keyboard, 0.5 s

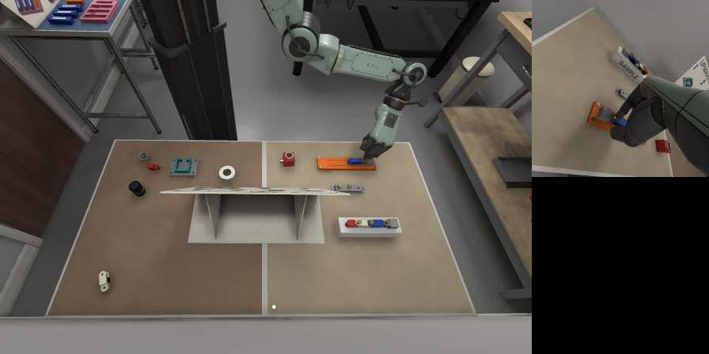R 376 680 509, -22 97 6, -24 0 -97, 8, tips 19 37 149, 21 75 150, 8 53 88, -14 48 79. Base. Camera 741, 2 86 50, 100 -2 0

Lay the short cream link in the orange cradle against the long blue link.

> d1 r13 middle 0 0 1
